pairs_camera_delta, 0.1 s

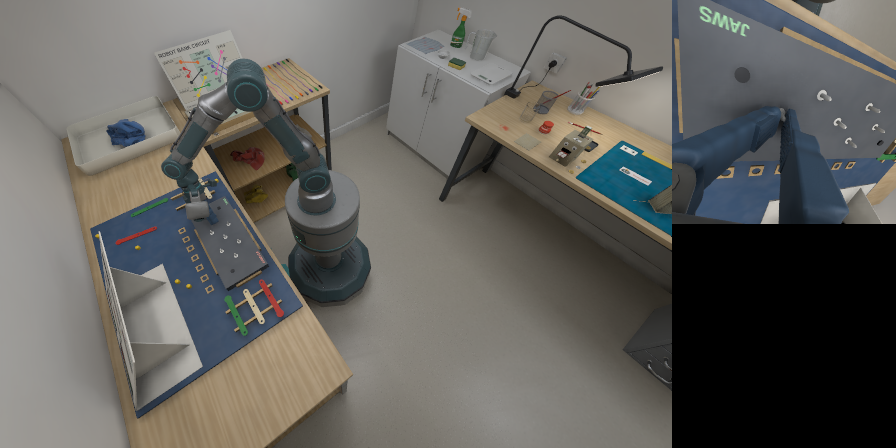R -483 -15 1101, 20 73 65, 54 47 -70, 7. Base. Camera 1778, -2 -56 -83

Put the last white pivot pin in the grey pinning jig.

position x=+0 y=+0 z=+0 grip=+13 | base forward=+0 left=+0 turn_left=+0.0
